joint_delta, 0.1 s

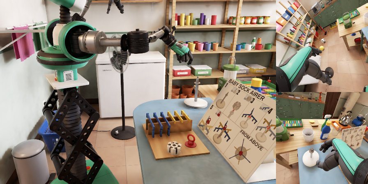R joints 95 56 -91 95 51 -81 115, 607 -316 290, 36 18 -91, 43 -90 -1, 38, tips 15 21 124, 24 73 125, 6 74 125, -10 40 66, -21 39 59. L joints 105 52 -48 98 78 -114 38, 434 260 571, 1 0 -100, -100 0 -1, 96, tips 15 12 123, 21 -106 124, 4 -106 125, -13 -107 122, -28 -104 102. Torso joints 367. Base. Camera -300 -1296 585, 48 81 -35, 86 -51 -1

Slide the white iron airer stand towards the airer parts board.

R427488487453412543642502t500499500i500501500m500501500r499500500l501500501 L500500500501500500500500 B500500500
